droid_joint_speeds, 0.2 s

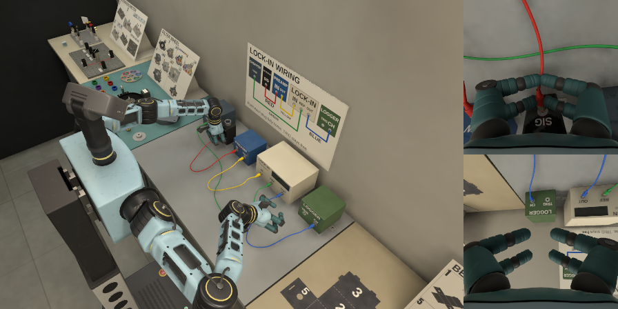R joints 41 94 -61 141 18 -56 -5, 475 -330 195, 81 -12 -57, 14 99 0, 24, tips 19 -20 109, 19 20 109, -19 19 109, -19 -20 109. L joints 69 24 -78 44 74 -79 -80, 608 245 26, 1 0 -100, 17 99 0, 0, tips 19 5 109, 19 -6 108, -19 -12 108, -19 11 108. Torso joints 772. Base. Camera -63 -773 1194, 42 55 -72, 80 -60 0

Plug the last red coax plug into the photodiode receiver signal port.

[0.00, -0.02, 0.00, -0.02, 0.01, 0.00, -0.02, 0.78, 0.000, 0.000, 0.000, 0.000, 0.000, 0.000, 0.000, 0.000, 0.000, 0.000, 0.000, 0.000, 0.05, -0.23, 0.02, -0.44, 0.01, 0.03, -0.21, 1.00, 0.000, 0.000, 0.000, 0.000, 0.000, 0.000, 0.000, 0.000, 0.000, 0.000, 0.000, 0.000, 0.000, 0.000, 0.000, 0.00]
